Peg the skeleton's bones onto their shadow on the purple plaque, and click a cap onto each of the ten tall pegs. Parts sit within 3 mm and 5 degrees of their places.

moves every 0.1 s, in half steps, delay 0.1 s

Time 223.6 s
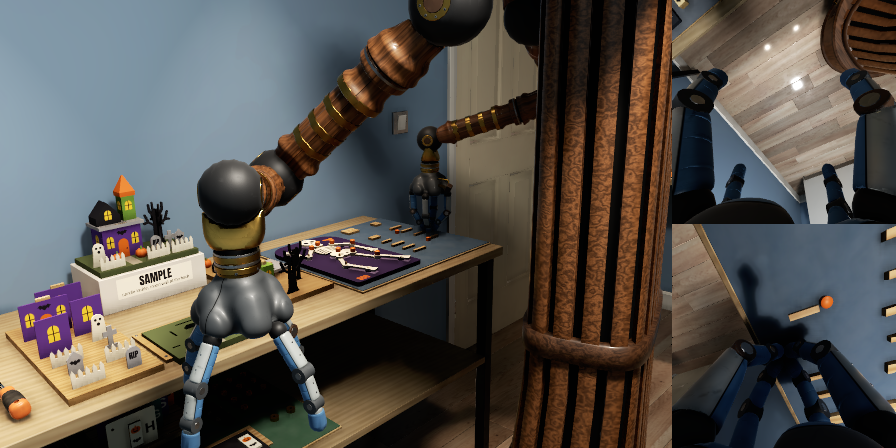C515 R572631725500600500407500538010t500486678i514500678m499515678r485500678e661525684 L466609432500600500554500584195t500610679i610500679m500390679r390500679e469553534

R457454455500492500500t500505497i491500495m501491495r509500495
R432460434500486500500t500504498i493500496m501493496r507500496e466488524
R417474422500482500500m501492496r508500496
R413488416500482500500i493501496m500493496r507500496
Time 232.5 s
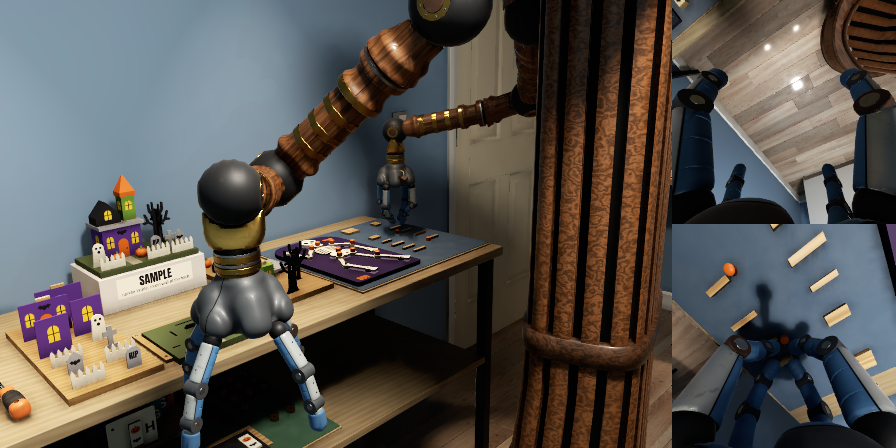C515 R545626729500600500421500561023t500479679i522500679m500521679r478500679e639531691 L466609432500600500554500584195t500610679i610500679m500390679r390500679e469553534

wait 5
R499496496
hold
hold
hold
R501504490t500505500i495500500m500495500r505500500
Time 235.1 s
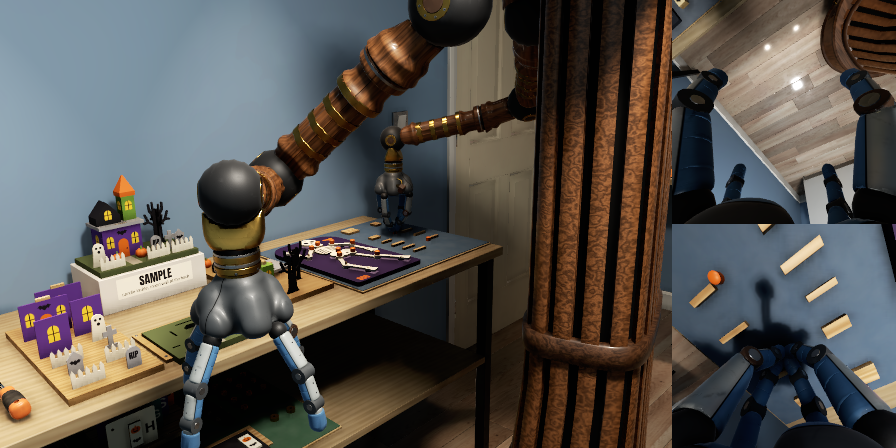C515 R543632726500600500421500561003t500489679i512500679m500511679r488500679e637534690 L466609432500600500554500584195t500610679i610500679m500390679r390500679e469553534

Rt500488501i509500500m500510500
Rt500494499r493500501
hold
hold
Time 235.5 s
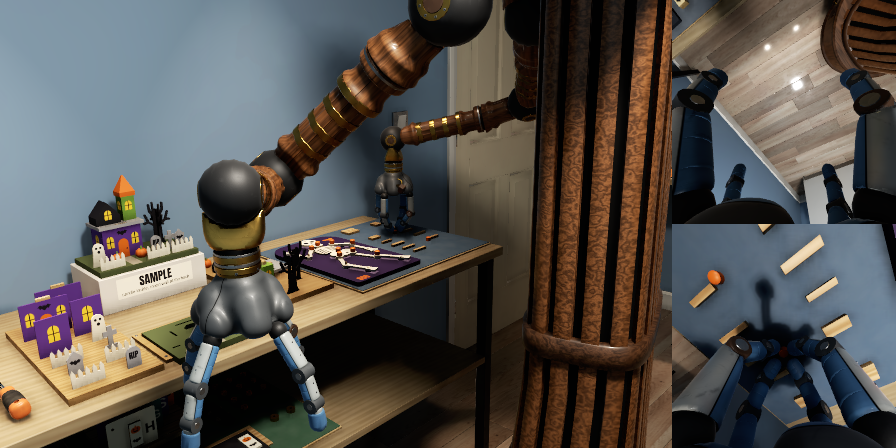C515 R543632726500600500421500561022t500479679i521500679m500521679r479500679e637534690 L466609432500600500554500584195t500610679i610500679m500390679r390500679e469553534

hold
R501504498
R501512498
R501512498
R501508498
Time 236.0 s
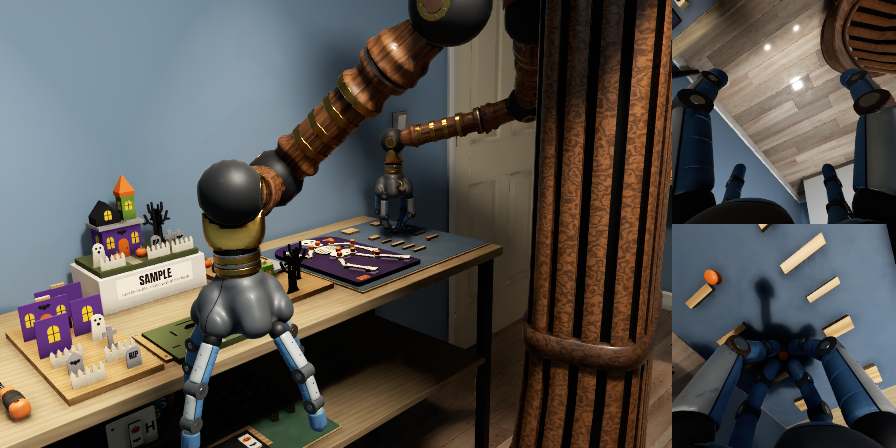C515 R543634726500600499421500561023t500479679i521500679m500521679r479500679e637535689 L466609432500600500554500584195t500610679i610500679m500390679r390500679e469553534

R501504498
R501502496t500502500i497500500m500498500r503500500
Rt500504500i495500500m500495500r505500500
Rt500504500i495500500
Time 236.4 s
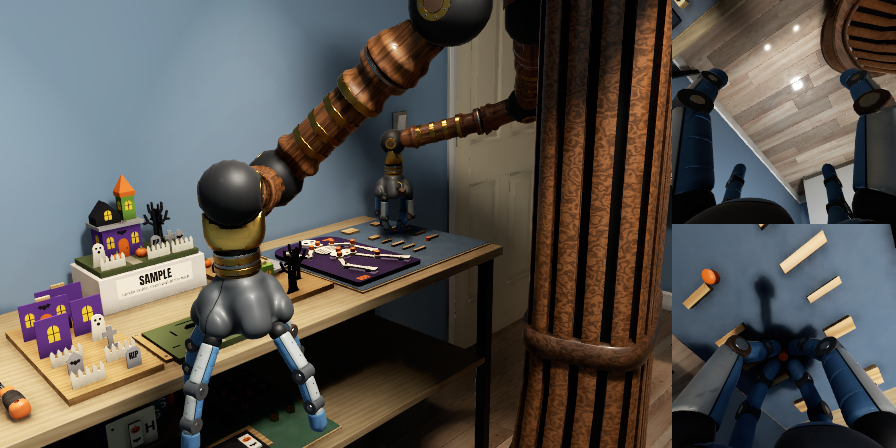C515 R543634726500600500421500561019t500481679i520500679m500519679r480500679e637535689 L466609432500600500554500584195t500610679i610500679m500390679r390500679e469553534

Rt500504500i494500499m500495500r506500499
Rt500501500i498500499m500498499r503500499
Rt500504498i494500497m500494497r508500496
Rt500506496i490500494m501490494r511500494
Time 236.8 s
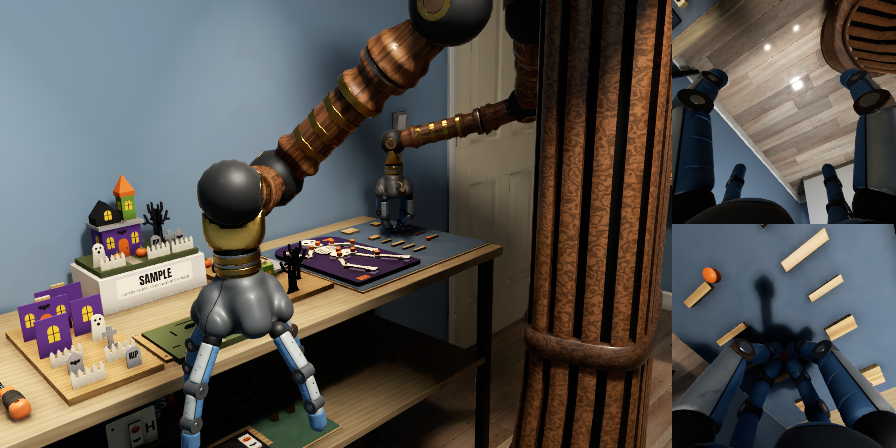C515 R543634726500600500421500561012t500484678i515500678m500516678r483500679e637535689 L466609432500600500554500584195t500610679i610500679m500390679r390500679e469553534

Rt500507496i489500494m501489494r512500494
hold
Rm500491495r510500495
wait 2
R501488496
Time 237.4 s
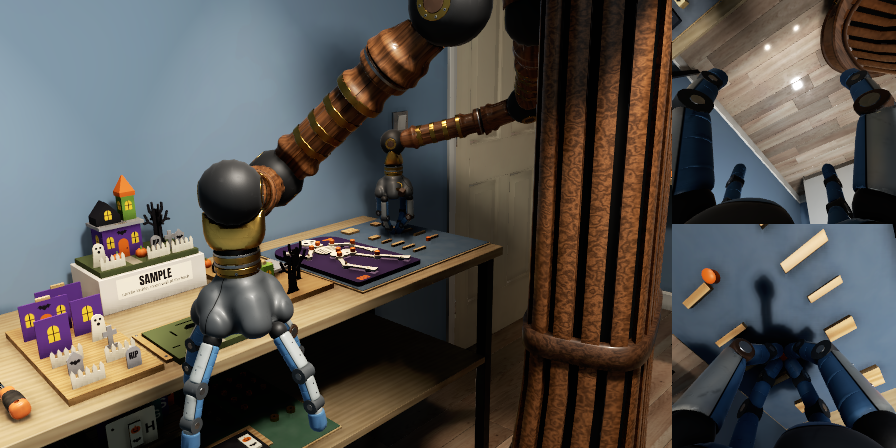C515 R543634726500600500421500561010t500485678i514500678m500514678r484500678e637535689 L466609432500600500554500584195t500610679i610500679m500390679r390500679e469553534

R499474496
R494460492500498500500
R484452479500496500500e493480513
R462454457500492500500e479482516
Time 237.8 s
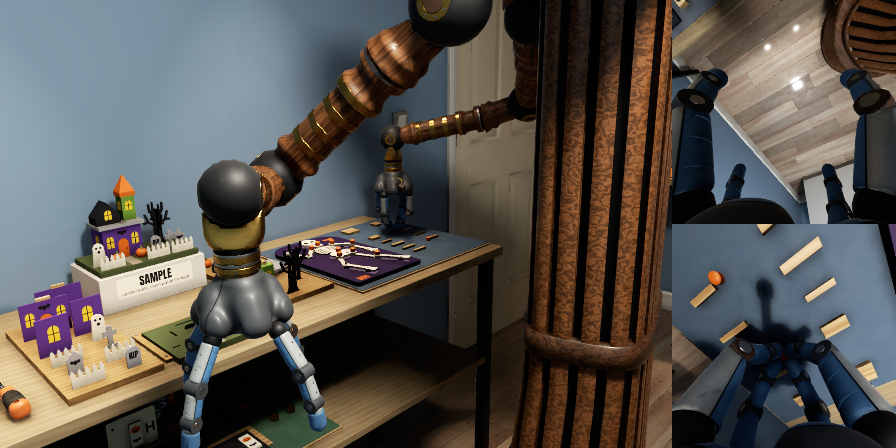C515 R542628725500600500420500560010t500485678i514500678m500514678r484500678e638533690 L466609432500600500554500584195t500610679i610500679m500390679r390500679e469553534

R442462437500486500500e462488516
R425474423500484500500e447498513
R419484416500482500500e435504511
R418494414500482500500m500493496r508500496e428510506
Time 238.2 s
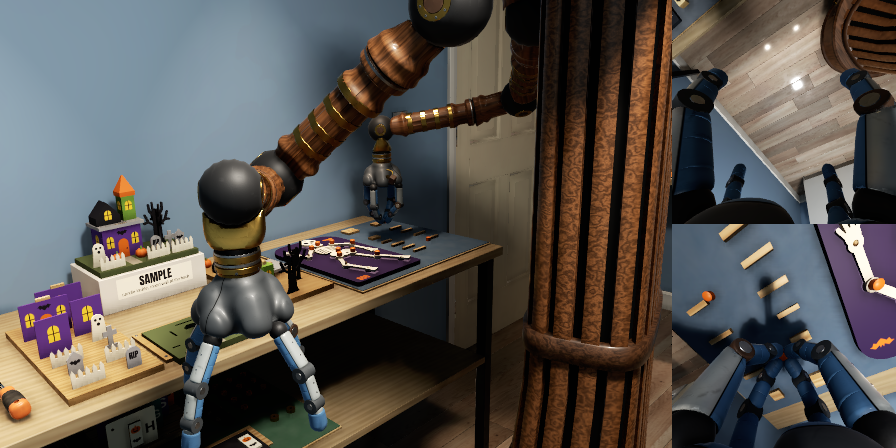C515 R526621709500600500413500550004t500488676i511500676m500511676r488500676e628531693 L466609432500600500554500584195t500610679i610500679m500390679r390500679e469553534

R419498412500482500500e422510504
R422498415500482500500t500497503i503500503m500503503r497500503e421510502
R451498447500488500500t500497502i503500502m500503502r498500502e447506500
Rt500497502i504500502m500504502r497500502
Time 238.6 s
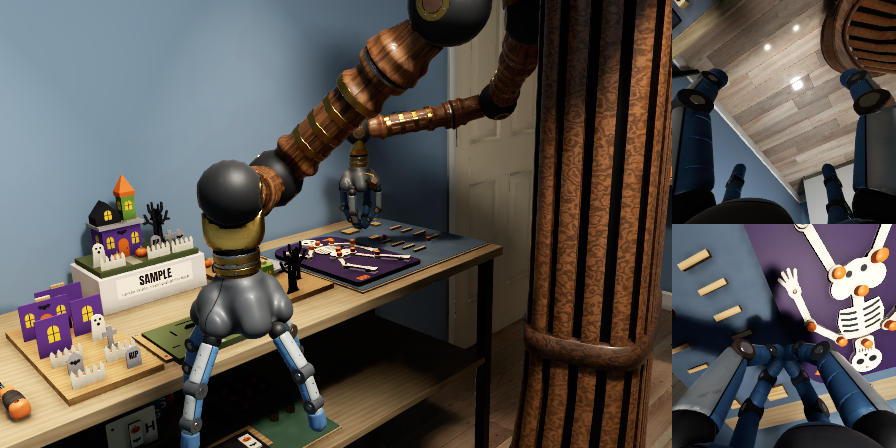C515 R510621693501600501408501539009t500485678i513500678m500514678r486500678e613533694 L466609432500600500554500584195t500610679i610500679m500390679r390500679e469553534

Rt500501500i499500500m500499500r501500500
R503498499500500500500t500504499i495500498m500495498r505500498
R509496505t500499499i500500499m500500499r500500498
R517494517t500486501i516500501m500516501r484500501
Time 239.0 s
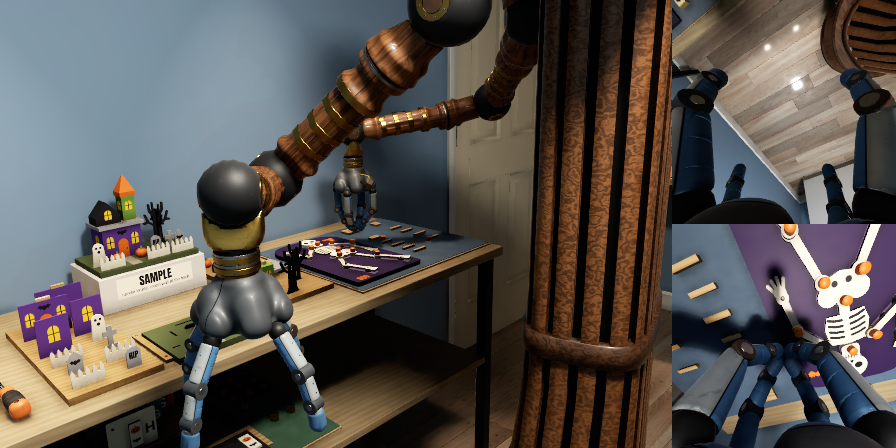C515 R511621693501600501408501539006t500487678i512500678m500513678r488500678e613533694 L466609432500600500554500584195t500610679i610500679m500390679r390500679e469553533

R532492530499500502500t500474502i528500502m500523501r472501502
R545490541t500474500i529500501m500529501r471501501
R546488544t500483500
R542490538i510500500e530484504
